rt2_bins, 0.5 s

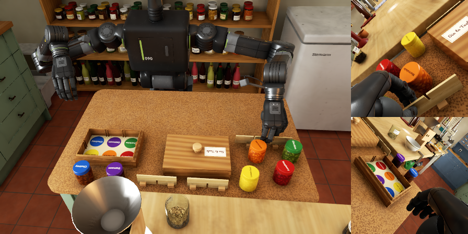R 420 -270 998, 13 5 -99, 92 38 14, 60, tips 14 9 124, 21 84 125, 4 84 125, -13 85 122, -28 87 109. L 518 444 908, 0 0 -100, -100 -1 0, 0, tips 16 -43 122, 25 -56 125, 8 -56 124, -10 -42 57, -22 -42 51. Base. Camera 1209 225 1590, -75 -10 -66, -11 99 -3

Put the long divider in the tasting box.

0 128 128 128 128 128 128 95 128 128 128 128 128 128 128 128 128 128 128 128 128 128 128 122 101 165 128 128 128 255 128 128 128 128 128 128 128 128 128 128 128 128 128 128 128 128 128 128
